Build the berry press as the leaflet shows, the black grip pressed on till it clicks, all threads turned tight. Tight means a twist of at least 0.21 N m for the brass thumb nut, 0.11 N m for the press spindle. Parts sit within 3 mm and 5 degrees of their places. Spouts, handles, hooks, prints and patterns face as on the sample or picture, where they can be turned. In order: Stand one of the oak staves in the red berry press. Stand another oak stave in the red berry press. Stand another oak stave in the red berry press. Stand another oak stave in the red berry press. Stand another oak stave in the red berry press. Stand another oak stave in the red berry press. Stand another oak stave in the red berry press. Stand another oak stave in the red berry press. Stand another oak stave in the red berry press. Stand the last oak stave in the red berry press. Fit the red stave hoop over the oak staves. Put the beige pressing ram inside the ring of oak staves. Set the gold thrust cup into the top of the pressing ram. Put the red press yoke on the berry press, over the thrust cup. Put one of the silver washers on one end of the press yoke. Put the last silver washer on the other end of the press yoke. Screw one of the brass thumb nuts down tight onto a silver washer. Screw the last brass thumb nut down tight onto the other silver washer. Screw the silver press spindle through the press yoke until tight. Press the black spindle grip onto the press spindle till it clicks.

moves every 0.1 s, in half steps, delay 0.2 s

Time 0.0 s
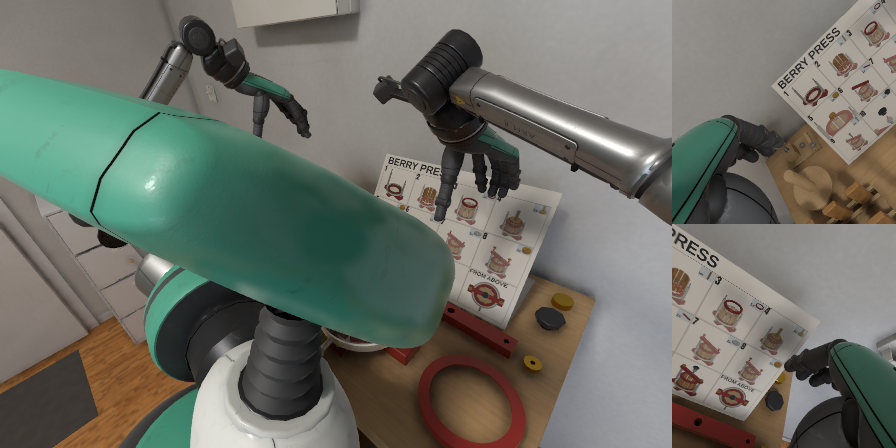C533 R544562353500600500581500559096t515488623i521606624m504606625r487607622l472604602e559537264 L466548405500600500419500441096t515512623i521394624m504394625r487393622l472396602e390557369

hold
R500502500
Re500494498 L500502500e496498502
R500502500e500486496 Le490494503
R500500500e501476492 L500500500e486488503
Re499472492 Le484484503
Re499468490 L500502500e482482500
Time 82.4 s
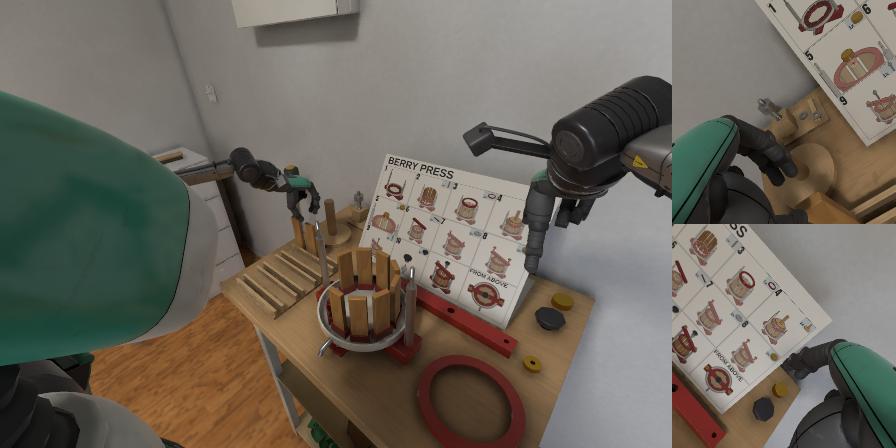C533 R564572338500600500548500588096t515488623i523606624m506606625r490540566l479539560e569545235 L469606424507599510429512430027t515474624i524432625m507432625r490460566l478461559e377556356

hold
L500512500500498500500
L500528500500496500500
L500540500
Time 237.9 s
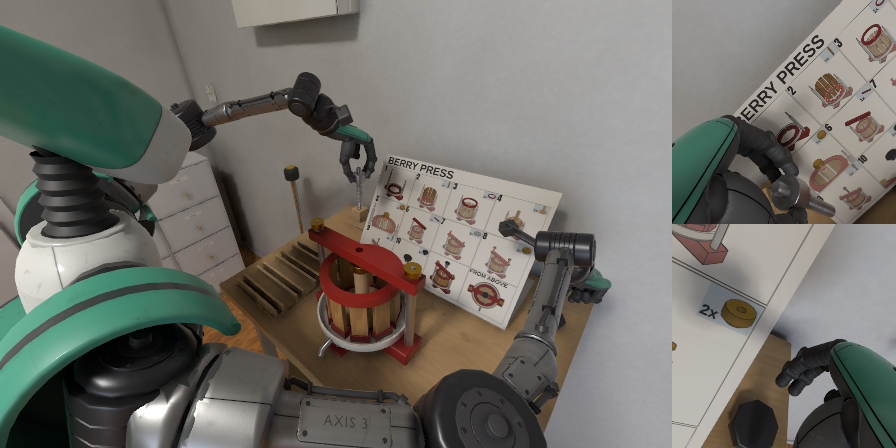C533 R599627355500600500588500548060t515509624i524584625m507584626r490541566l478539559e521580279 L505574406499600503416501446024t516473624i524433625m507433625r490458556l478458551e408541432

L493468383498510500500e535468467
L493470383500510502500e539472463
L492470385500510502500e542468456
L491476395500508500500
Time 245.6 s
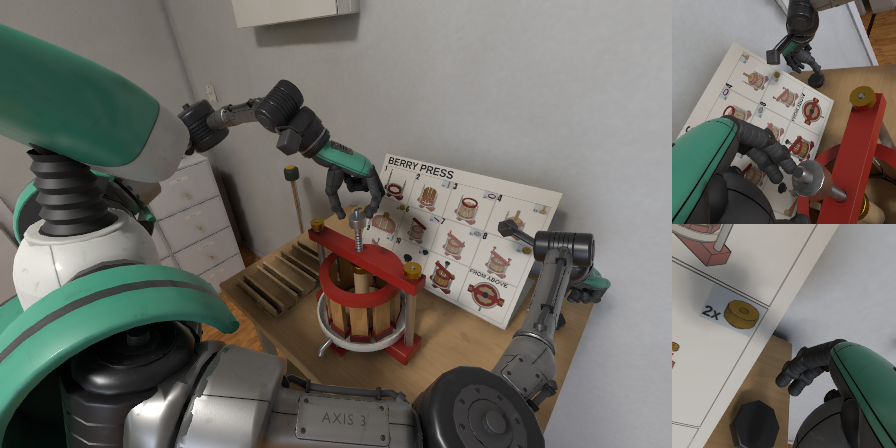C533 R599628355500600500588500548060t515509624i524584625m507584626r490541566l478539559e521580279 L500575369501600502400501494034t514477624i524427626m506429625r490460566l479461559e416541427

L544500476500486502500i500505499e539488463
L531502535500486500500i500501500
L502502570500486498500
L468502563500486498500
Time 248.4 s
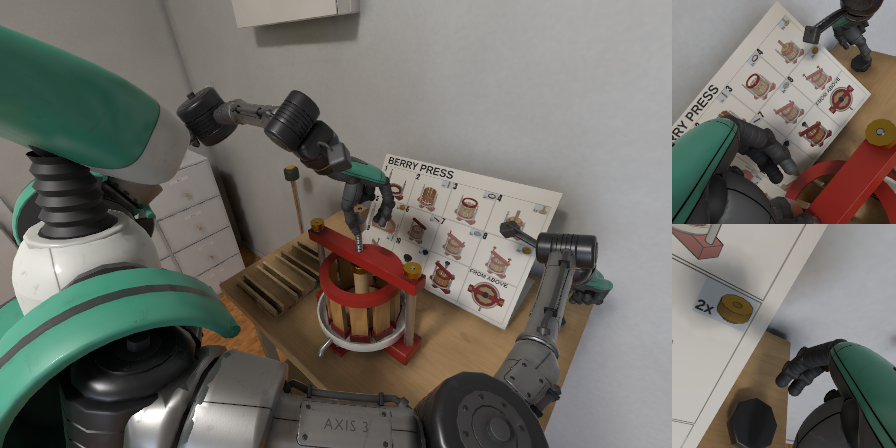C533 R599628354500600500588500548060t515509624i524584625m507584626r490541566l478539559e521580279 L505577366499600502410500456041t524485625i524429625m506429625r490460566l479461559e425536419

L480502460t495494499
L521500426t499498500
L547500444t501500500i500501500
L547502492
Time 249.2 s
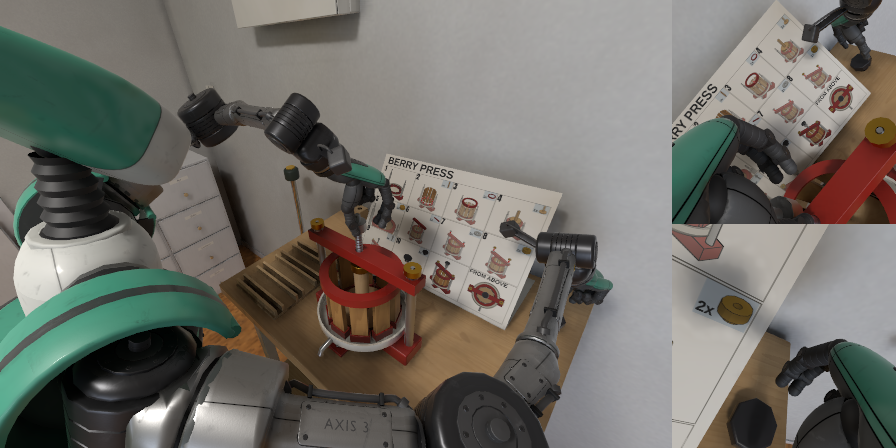C533 R599627354500600500588500548060t515509624i524584625m507584626r490541566l478539559e521580279 L503577368499600502411500455042t521486625i524429626m506429625r490460566l479461559e425536419

L480502460t495494499
L521502426t499498500
L547500446t501500500
L547500492
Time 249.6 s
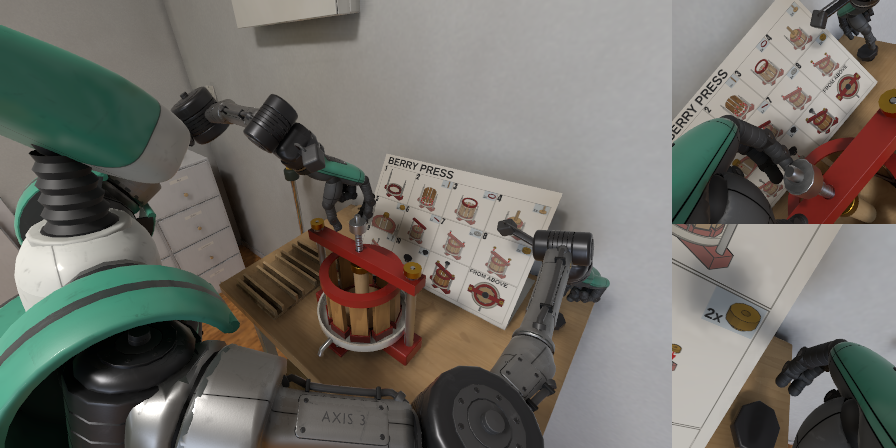C533 R599628355500600500588500548060t515509624i524584625m507584626r490541566l478539559e521580279 L502578362499600502411500455035t514477624i524427626m506426626r490460566l479461559e425535418

L518500546
L484500567e460506541
L470498539
L476500496t491494500
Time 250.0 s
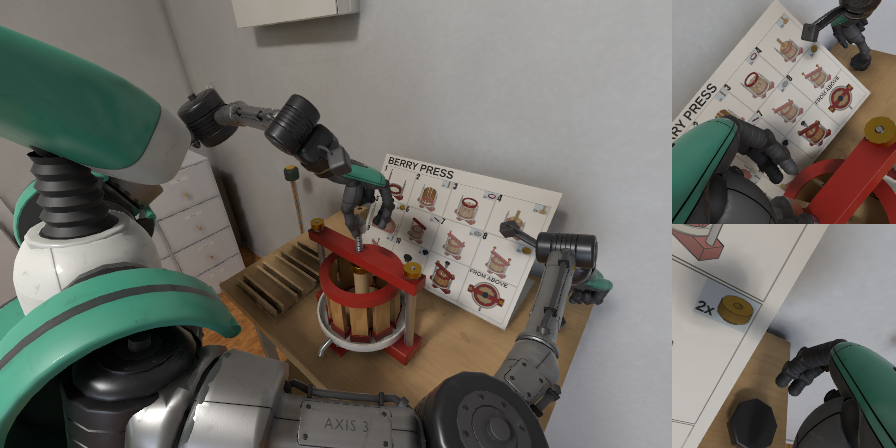C533 R599627354500600500588500548060t515509624i524584625m507584626r490541566l478539559e521580279 L505578366499600502410500456039t527483625i524429626m506429625r490460566l479461559e425536418

L490500477t490490499
hold
Lt498499500
L498498498t501500500
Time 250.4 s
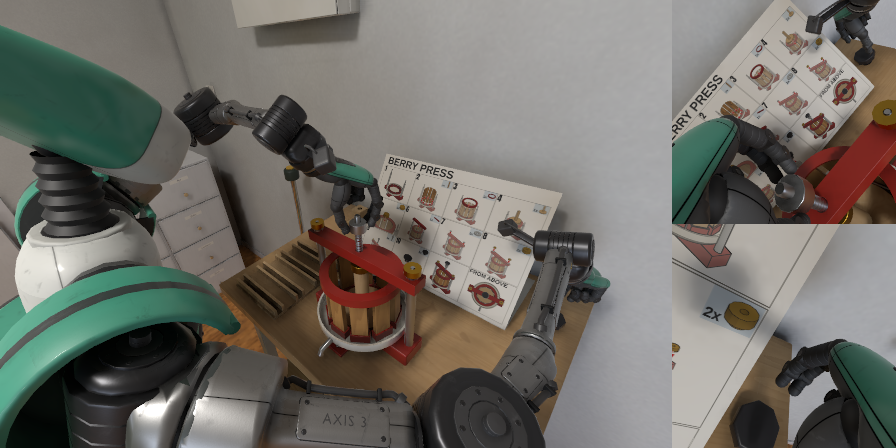C533 R599628355500600500588500548060t515509624i524584625m507584626r490541566l478539559e521580279 L502578365499600502411500455033t513477624i524429626m506429625r490460566l479461559e424535419

Li500503500m500502500
L502498500i500506500m500505500
L504498502t501500500i500506500m500505500
Li500506500m500505500
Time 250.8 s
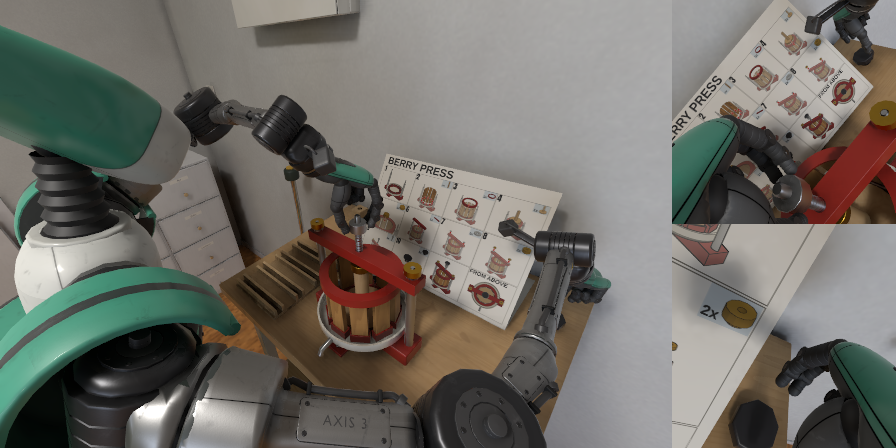C533 R599627355500600500588500548060t515509624i524584625m507584626r490541566l478539559e521580279 L502578365499600502411500455031t514477624i524432626m506431625r490460566l479461559e424535419

Li500506500m500505500
L500500500i500502500m500505500
Lm500505500
Lt501492499i499506499m500502499
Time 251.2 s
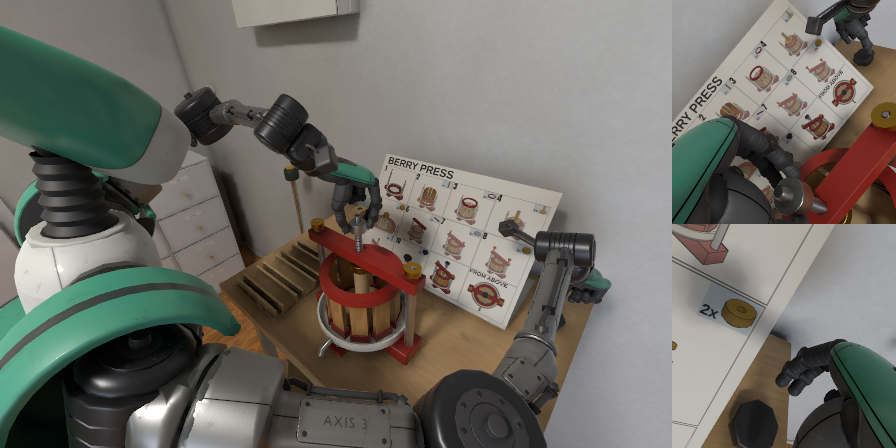C533 R599627355500600500588500548060t515509624i524584625m507584626r490541566l478539559e521580279 L502578365499600502411500455027t515479625i524436626m506438626r490460566l479461559e424535419

Lt502478495i498513496m500508496r500499498l500500498
Lt503471491i498516494m500512494r500500497
L500500500500502500500r500500497l501500497
L500500500500522500500t503469490i497517494m499513494r500500497
L500498498500546500500t503466488i496519493m499515493r500500497l501500498
L500498498500562500500t503463485i496521492m499516492r500500497l500500498e475526534
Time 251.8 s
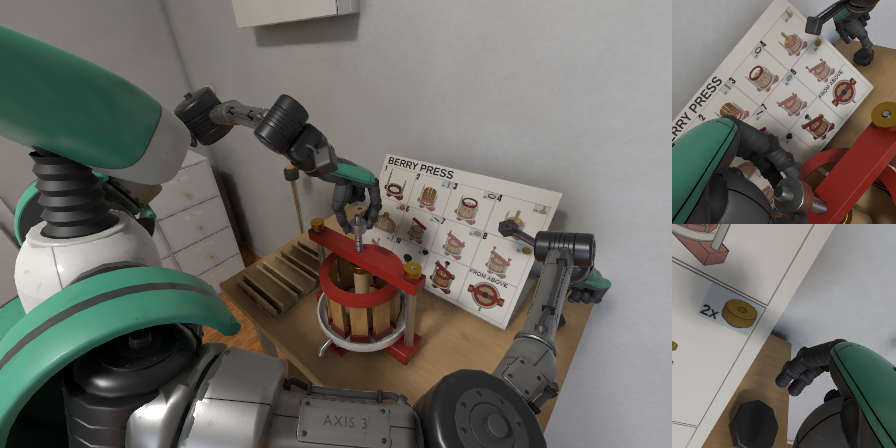C533 R599627355500600500588500548060t515509624i524584625m507584626r490541566l478539559e521580279 L502578365499600502407500464023t516477625i525437626m506439625r491460562l480461556e424536420

L500498498500564500500t502462485r500500497l500500498
L500498498500544500500r500500497l500500498
Li495522491l500499498
hold
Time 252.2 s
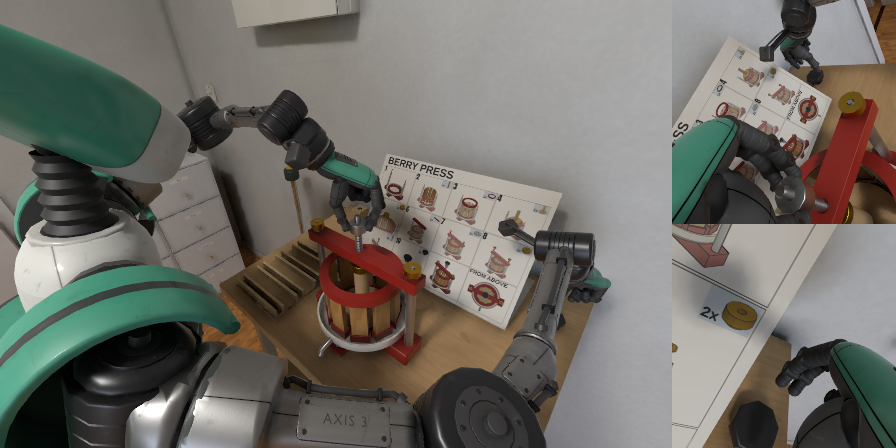C533 R599627355500600500588500548060t515509624i524584625m507584626r490541566l478539559e521580279 L502578365499600503400499497023t519476625i526437626m507439625r491460559l479461554e420541425

L500498498500498500500t498462485m499515493r499499498l500499499
hold
hold
Lt497462485r500498499l500499499
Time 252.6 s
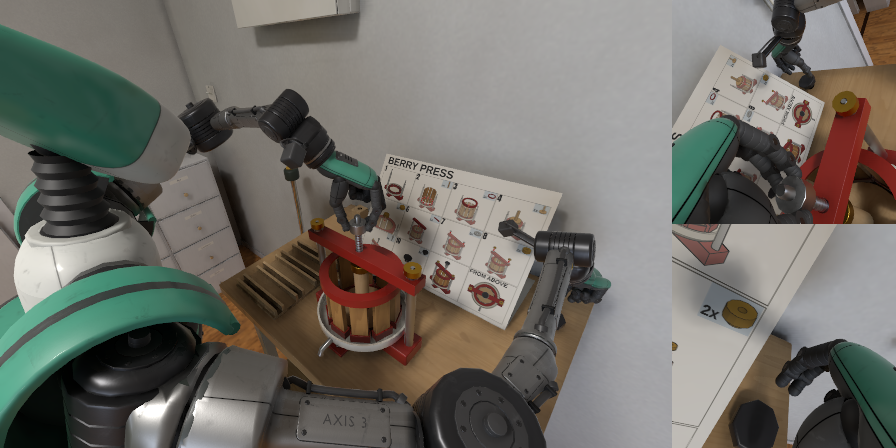C533 R599627355500600500588500548060t515509624i524584625m507584626r490541566l478539559e521580279 L503578365499600503400499497023t519476625i526437626m507440625r490459557l478459552e420541425

hold
L498500498500496500500t498478494i497512496m499508496r500499500
L498500498500488500500t500498500i500501500m500501500r500501500l500501501
L500500498500484500500t500501500i500499500m500499500
Lt501501500i500499500m500499500r500501500
Lt501501500i500498500m500498500
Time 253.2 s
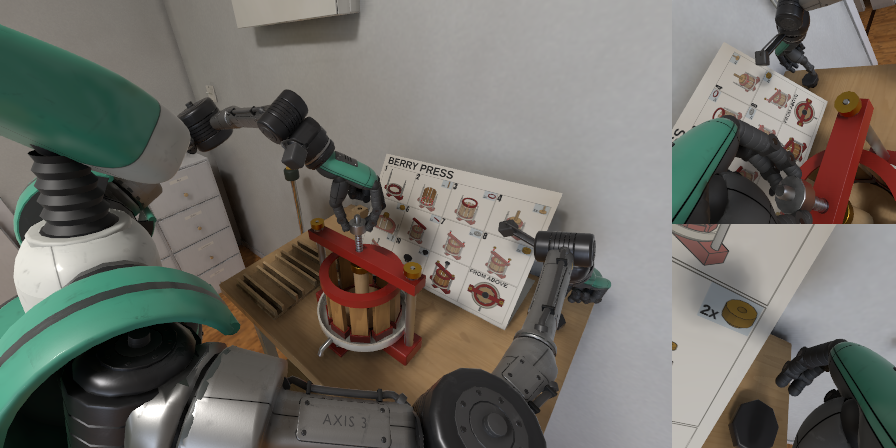C533 R599627355500600500588500548060t515509624i524584625m507584626r490541566l478539559e521580279 L503578365499600503400499492025t518478625i526436626m506438626r490459557l478459552e420541424

Lt501502500i500497500m500498500
Lt499505499i499491499m500490499r500501502l501500502
Lt498506499i499490499m500488499r500499504l500500502
Lt497503499i498492499m500490500r500500505l501501505
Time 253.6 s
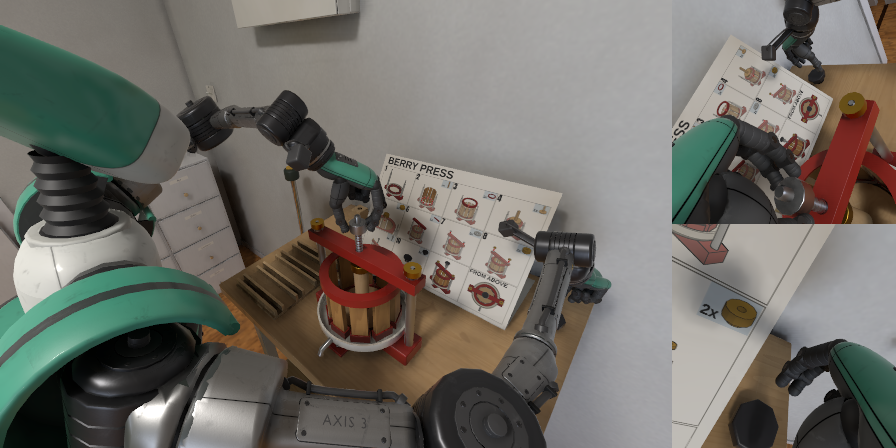C533 R599627354500600500588500548060t515509624i524584625m507584626r490541566l478539559e521580279 L503578365499600503401499489033t519481625i526432626m506434625r490460557l478460552e420540424

Lt498499500i499497500l500501503
R500506500 Lt498497500l500500503
R500520502500498500500 Lr500500502l500500502
R500534502
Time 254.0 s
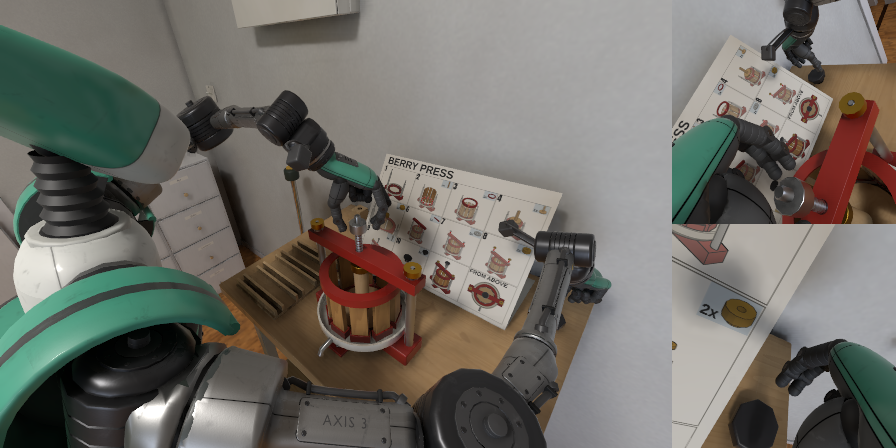C533 R599628355500600500588500548060t515509624i524584625m507584626r490541566l478539559e521580279 L503578365499600503401499489044t516483624i524424625m506424625r490460562l478460557e420540424

R500544502 Lr500500502l500500501
R500540500t500507500i500495500m500495500 Lr500500502l501500501
R500530502 Lr500500502
R500518500i500495500m500495500 L498498500
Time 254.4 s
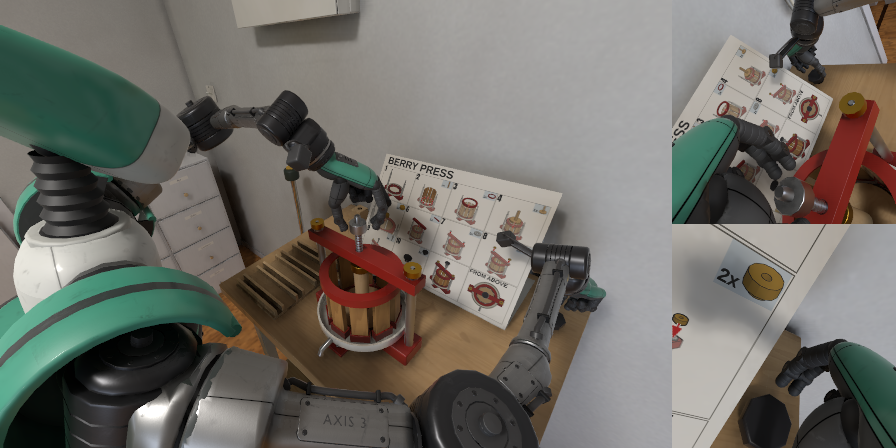C533 R599636355500600500587500549058t515510624i524583625m507583626r490541566l478539559e521583280 L503578365499600503401499489042t515482624i524425625m506424625r490460564l478460559e420540424

Rt500499500i500495500m500494500
Rt500499500i500499500m500499500 Ll500501501
Rt501517497i499493499m500493498r500500499l501500499
Rt503537491i499486498m499486496r500500497l501500497
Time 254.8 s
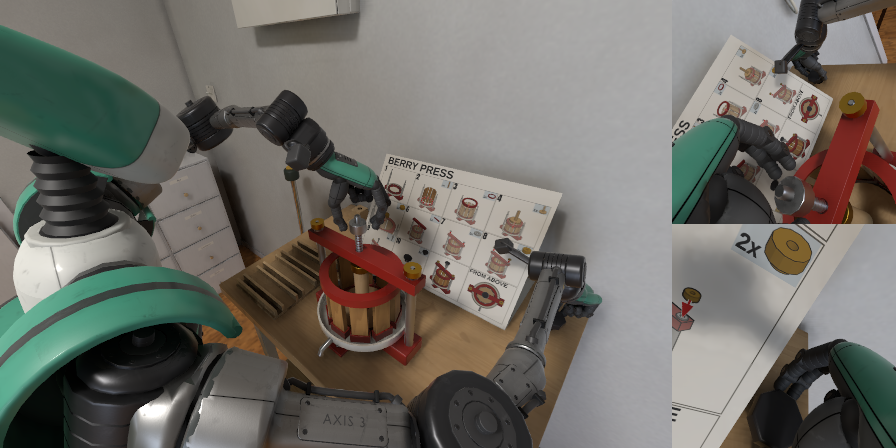C533 R599638355500600500587500549050t514513624i524578625m507578626r490541566l478539559e520584281 L502578365499600503401499489042t515482624i524425625m506424625r490460566l479461560e420540424

Rt505547484i498478495m499479493
Rt505544484i498477495r500500497
Rt505545483i497474494m500476492r500500497l500500498
Rl500500498
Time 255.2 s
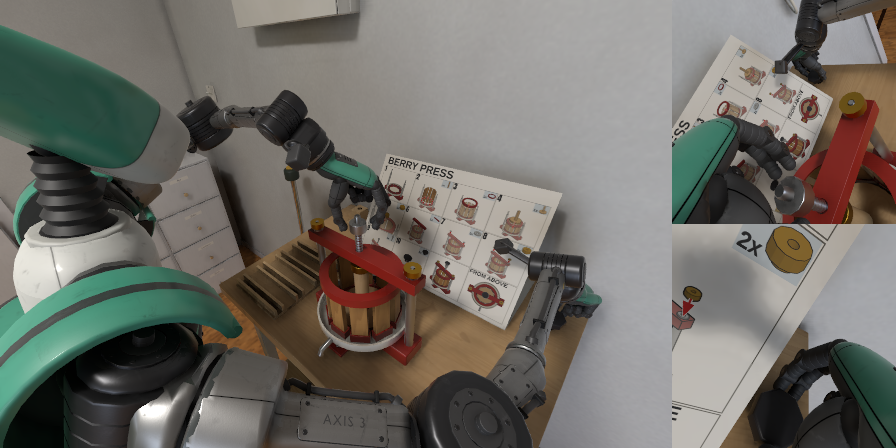C533 R599638355500600500587500549045t515517624i524578625m506578625r490541562l479539556e520584281 L502578365499600503401499489042t515482624i524425625m506424625r490460566l479461560e420540424

Rr500500497l500501498
hold
Rt505546482r500501497l500501498
R500502500
hold
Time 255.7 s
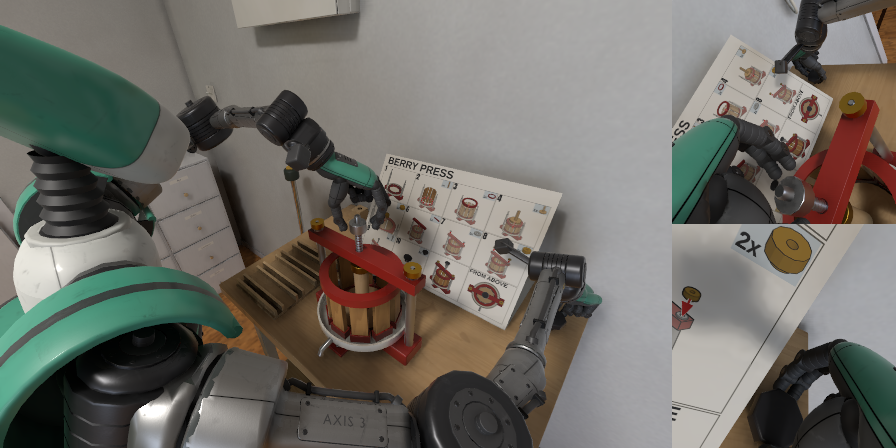C533 R599638355500600500587500549045t514517624i524577625m507578625r490541557l478541553e520584281 L502578365499600503401499489042t515482624i524425625m506424625r490460566l479461560e420540424

Rr500501498l500501498
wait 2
R496486500500498500500 L500480500
R490466497500496500500 L500460500
R473440490500488498500 L493452507
R453426484500480500500 L484458519
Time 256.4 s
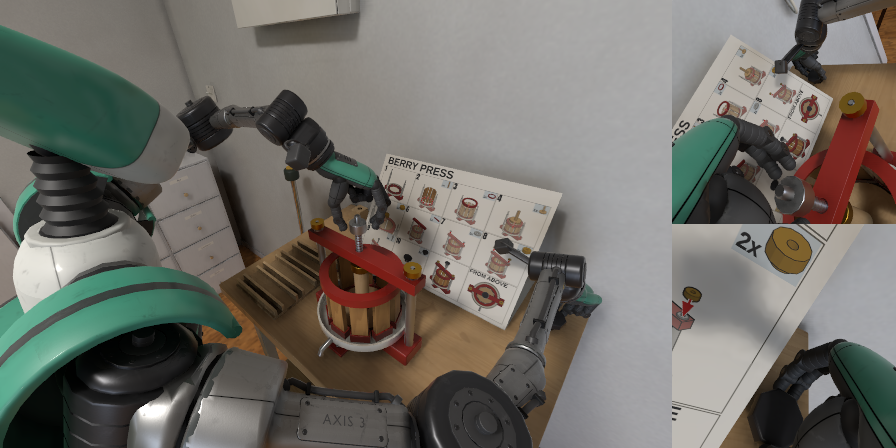C533 R598636355500600500587500550045t514517624i524577625m507578625r490542556l478542551e520583279 L503575365499600503401499489042t515482624i524425625m506424625r490460566l479461560e420539424

R436416478500472500500 L470466543
R427408481500466500500 L456476568e438502539
R423406481500462500500 L444488585e421512547
R421406485500460502500e491464445 L440494591e413518546
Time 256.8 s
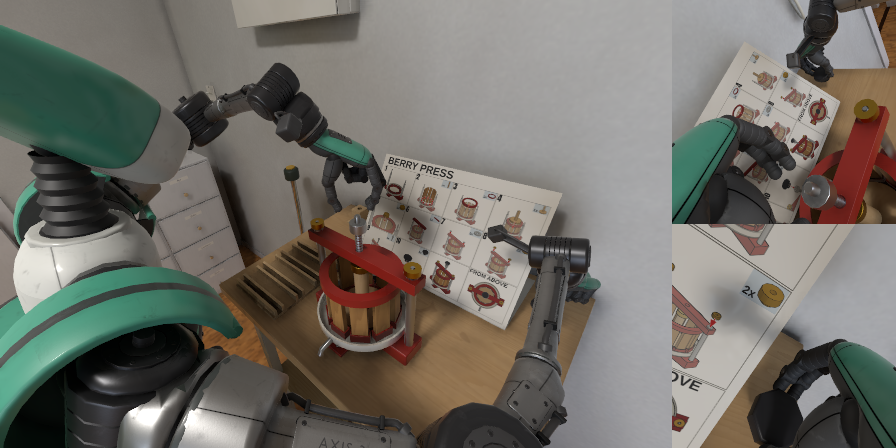C533 R587619351501600500576499565045t514517624i524577625m507578625r490542556l478542551e520579266 L497567373499600503401499489042t515482624i524425625m506424625r490460566l479461560e413538428

R419412487500458502500 L442502583e416524541
R421412489500458502500 L449504578502498500500
R418414493500458502500 L447510578
R418418499500458502500 L440514583
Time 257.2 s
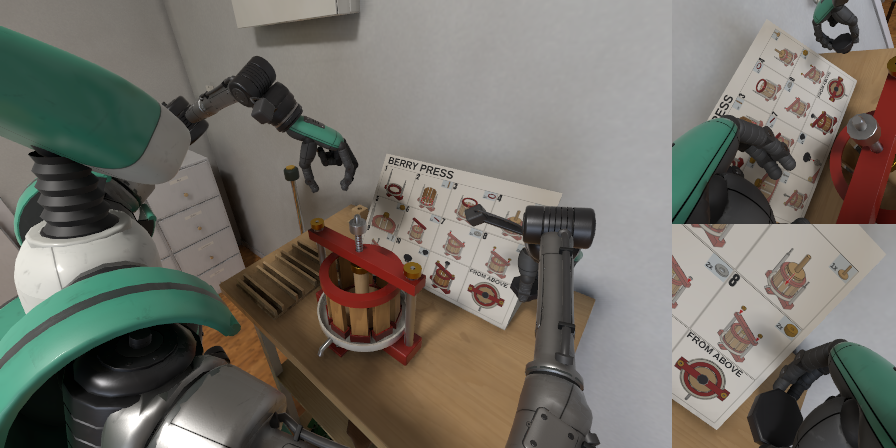C533 R573604349501600500558499581045t514517624i524577625m507578625r490542556l478542551e517572256 L487567388500600502401500489042t515482624i524425625m506424625r490460566l479461560e396542436

R417422507500458502500 L436516587500500500500
R417424511500458502500 L438516587
R414426514500458502500 L445516575e417524503
R412428518500458502500 L454514562e430516498
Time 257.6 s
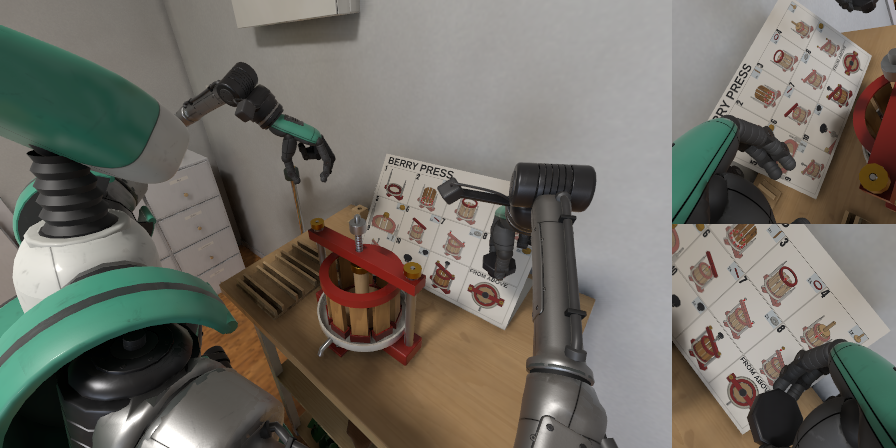C533 R557588349501600500533500594045t514517624i524577625m507578625r490542556l478542551e517569255 L475570405500600502401500488042t515482624i524425625m506424625r490460566l479461560e377550440

R408432522500458500500 L468512541
R405436528500458500500 L482512526
R403438531500458502500 L491506513
R401442533500460502500e515480554
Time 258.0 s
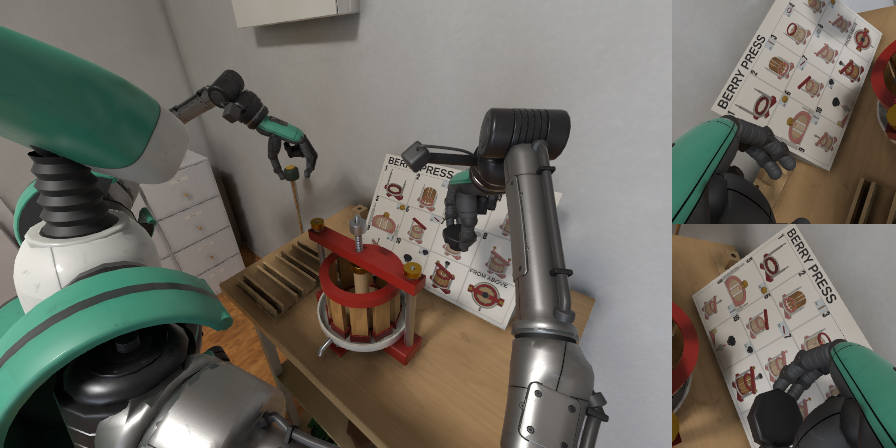C533 R536572354501600500501500600045t514517624i524577625m507578625r490542556l478542551e519567260 L467573417500600502401500489042t515482624i524425625m506424625r490460566l479461560e367553440

R397448531500462502500e513480553
R395456531500464500500e511482553
R401470525500470500500
R416484522500476500500
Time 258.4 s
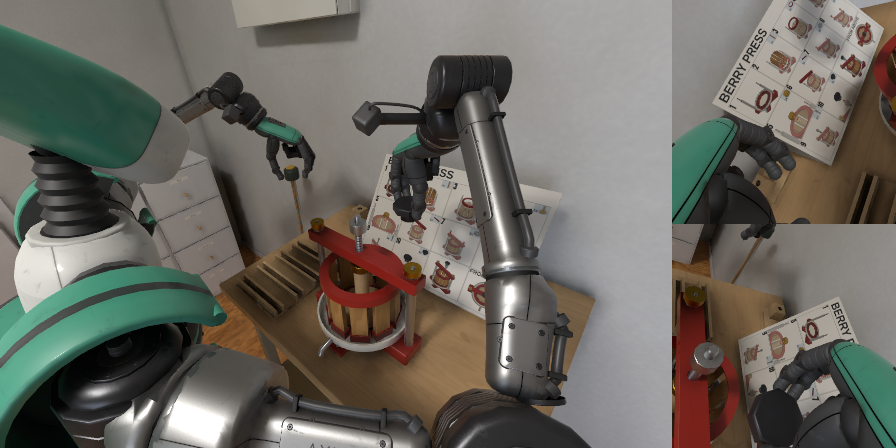C533 R518562359500600500477500597045t514517624i524577625m507578625r490542556l478542551e522563271 L466573418500600502401500489042t515482624i524425625m506424625r490460566l479461560e366553440

R443502513500484502500
R467514507500490502500t507546482r499501500
R488514503
hold
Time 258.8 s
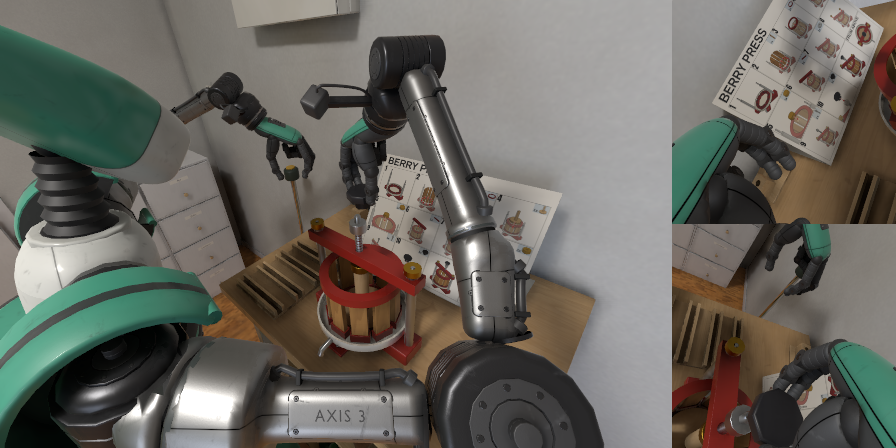C533 R503561363501600500462500592045t514517624i524577625m507578625r490542556l478542551e523563276 L466573418500600502401500489042t515482624i524425625m506424625r490460566l479461560e366553440

R500500500
hold
hold
R500504500500498500500
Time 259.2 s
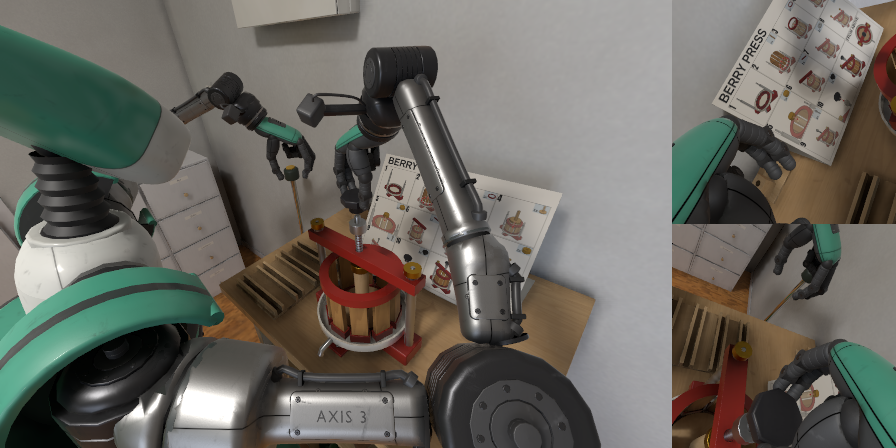C533 R502562364500600500461500592045t516517624i524577626m507577625r490543556l478542551e523563276 L466573418500600502401500489042t515482624i524425625m506424625r490460566l479461560e366553440

R500508502
R500510502
R500510502
R500512500t504546482m499477493
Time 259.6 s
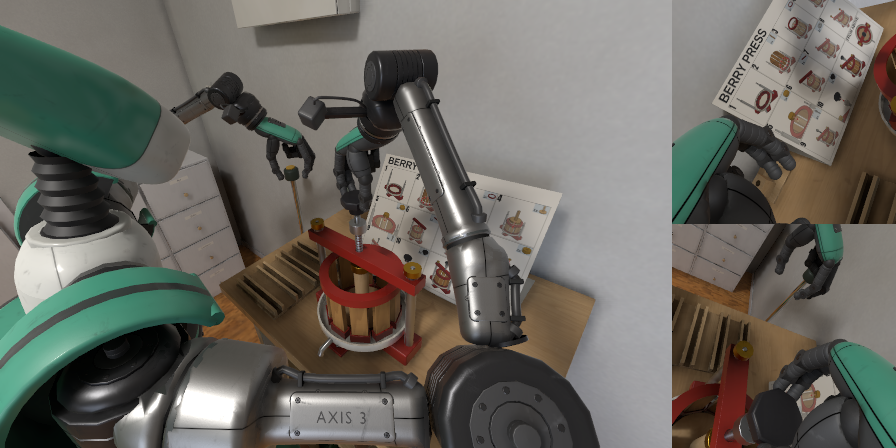C533 R502563364500600500460500592045t516517624i524577626m507577625r490543556l478542551e523564276 L466573418500600502401500489042t515482624i524425625m506424625r490460566l479461560e366553440

R500512500
R500510500
R500508500
R500510500
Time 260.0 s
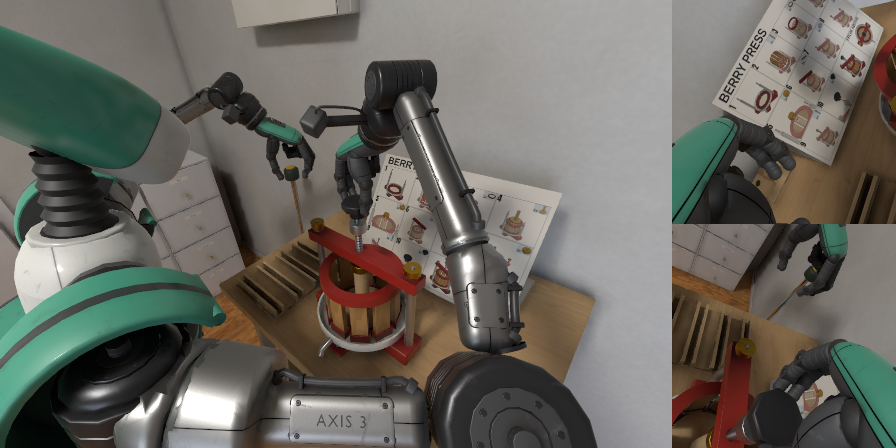C533 R502566364500600500460500592045t515517624i524577626m506577626r490543556l478542551e523565276 L466573418500600502401500489042t515482624i524425625m506424625r490460566l479461560e366553440

R500510500
R500510500
R500508500
hold
